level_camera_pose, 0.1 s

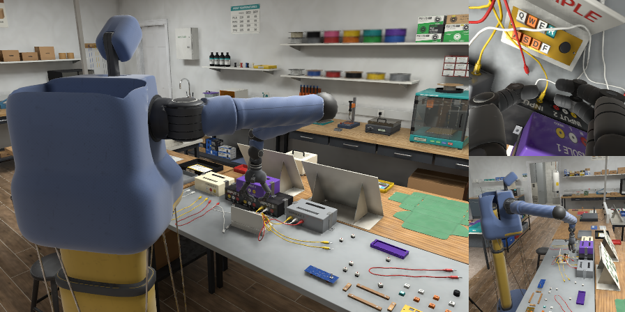R 99 788 1746, 0 100 1, -95 0 31, 26, tips 0 -25 159, 15 23 160, -15 24 160. Base. Camera 890, 0 30 95, 100 1 0
R525697686500600501405500531026t500500500i500500500m500500500 B500500500

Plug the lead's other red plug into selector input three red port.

R526697686i500499500
